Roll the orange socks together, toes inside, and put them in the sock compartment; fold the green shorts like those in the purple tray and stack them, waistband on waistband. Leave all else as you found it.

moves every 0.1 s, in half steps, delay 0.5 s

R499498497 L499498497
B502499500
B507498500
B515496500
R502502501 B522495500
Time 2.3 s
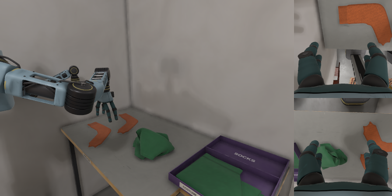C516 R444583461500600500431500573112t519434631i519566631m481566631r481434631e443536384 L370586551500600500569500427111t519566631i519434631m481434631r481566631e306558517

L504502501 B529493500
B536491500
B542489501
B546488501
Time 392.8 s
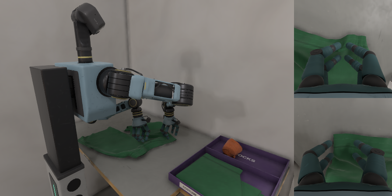C516 R535633498505600503417506445050t518467631i519533632m481533631r481467631e537548426 L490624468516595475431493428009t519514630i519488630m481488630r481511630e410595499

R498514499496506505500 L490542466498502499500i500498501m500498501
R498514499499506504500 L490550472
R498512499499504504500 L490540481
hold
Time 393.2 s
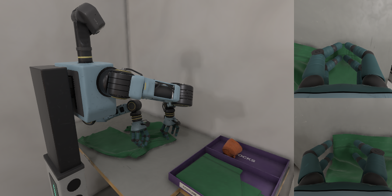C516 R535634498503600502415504447050t518467631i519533632m481533631r481467631e536549427 L490626457517594471428492431004t519511630i519491629m481491629r481508629e410596495

hold
hold
L498500499
hold
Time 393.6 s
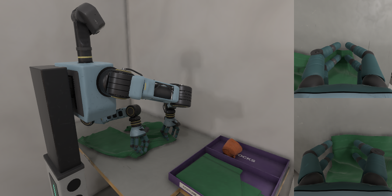C516 R535636498501600500414501450050t518467631i519533632m481533631r481467631e535550428 L489632451517594470428491432009t519513631i519487631m481487631r481512631e409596493

hold
L498504499
L498506499
L498508499
L498508499
L498508499
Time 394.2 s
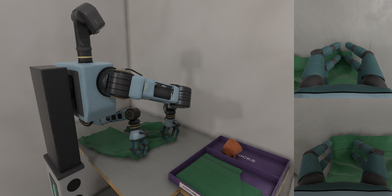C516 R535637498500600500413500451050t518467631i519533632m481533631r481467631e535551429 L488635450517594470427491432009t519513631i519487631m481487631r481512631e408597492

L497508501
L497508501
L497510501
L498510499
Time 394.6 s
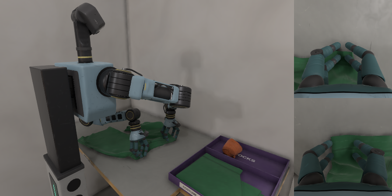C516 R535637498500600500413500451050t518467631i519533632m481533631r481467631e535551429 L488636450517594470427491432009t519513631i519487631m481487631r481512631e408597492

L498498499
hold
Lm500498502
hold
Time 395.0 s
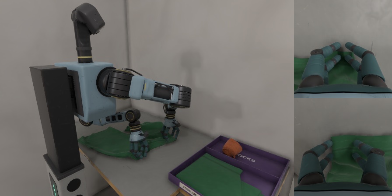C516 R535637498500600500413500451050t518467631i519533632m481533631r481467631e535551429 L488637450517594470427491432009t519513631i519487631m481488631r481512631e407597492

hold
Lm500498501
hold
R498502499
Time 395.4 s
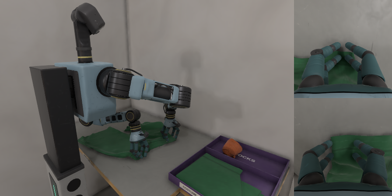C516 R535637498500600500413500451050t518467631i519533632m481533631r481467631e535551429 L488637450517594470427491432009t519513631i519487631m481488631r481512631e408597492

R498504499
R498506499
R498508499
R498508499 Lm500497501
R498508499
R498508499
R498508499
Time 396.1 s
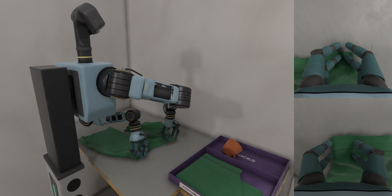C516 R535638498500600500413500451050t518467631i519533632m481533631r481467631e535551429 L488637450517594470427491432009t519513631i519487631m481488631r481512631e408597492

R498498499
hold
Ri500501500
hold
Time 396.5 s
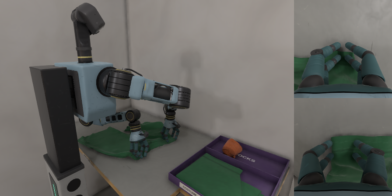C516 R535639498500600500413500451050t518467631i519533632m481533631r481467631e535552429 L488637450517594470427491432009t519513631i519487631m481487631r481512631e408597492

Ri500500499
Ri500500499
L498500499m500498500
R498502499
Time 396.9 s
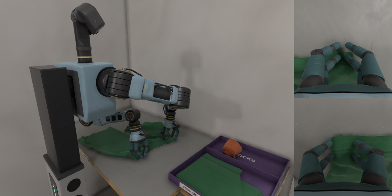C516 R534639498499600500413499451049t518467631i519533631m481533631r481467631e534552429 L488637450517594470427491432009t519513631i519487631m481487631r481512631e408597492

R498504499i500500501 L499504497
R498506499
R498508499 L499504497
L498504499
L500506500
R500506500 L499506497
Ri500501500 L497506492
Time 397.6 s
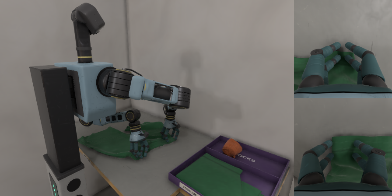C516 R534639498500600500413500451050t518467631i519533631m481533631r481467631e534552429 L488637450517594470427491432009t519513631i519487631m481487631r481512631e408597492

R501506503t500500499 L494504489m500498502
L492504488
R500506504 L492504488r500501501
L492506488m500498502
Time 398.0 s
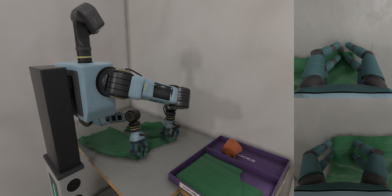C516 R534639498499600500413499451049t518467631i519533631m481533631r481467631e534552429 L488638450517594470427492432009t519513631i519487631m481487630r481512631e408597492

R500506504 L491506490
R500506504t500500501 L491506490
R500506504i500499500 L491506490
R500506504m500497500 L492506488m500500501
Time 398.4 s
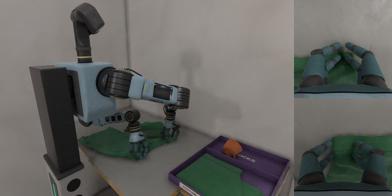C516 R535639499499600500413499450050t518467631i519534631m481534631r481467631e534552430 L488637448518594470427492432009t519513631i519487631m481487631r481512631e408597492

R500506504 L490506487
R502506505 L490506487
Rm500496501 L490506487m500501500
R502506505i500498500m500495501 L490506487m500502500
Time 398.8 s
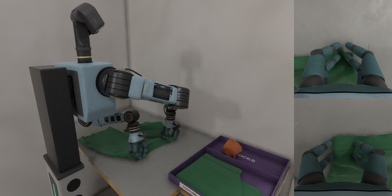C516 R535639499499600500413499450051t518467631i519534631m481535631r481467631e534552430 L487637447518594470427492432009t519513631i519487631m481486632r481513631e407597491

L490506487m500504500
R502506505i500496500m500493500 L490506487m500506499
Rm500492500 L490506487m500508499
R502506505m500491500 L491506486m500510498
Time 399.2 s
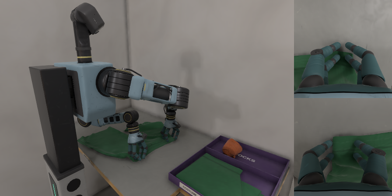C516 R535639500499600499413499450051t518467631i519535631m481536631r481467631e533552431 L486637446518594471427492432009t519513631i519487631m481484632r481513631e407597490

Ri500495500m500490500 Lm500511497r500500499
Lm500513496
Ri500494500m500489499 Lm500515495
Ri500493500m500488499 Lm500516495r500501500
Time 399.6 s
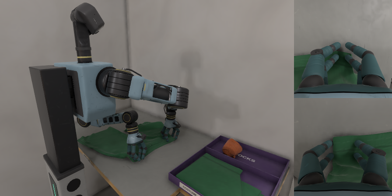C516 R535639500498600499413498450052t518467631i519535631m481537631r481467631e533552431 L485637444518594471427493432009t519513631i519487631m481481633r481513631e406597490

Rm500487499 Lm500516495
Ri500492500m500487499 Lm500517494
Rm500486499 Lm500517494
Lm500517494
R501506503t500504499i500493499m500492499r500506499 Lr500500501
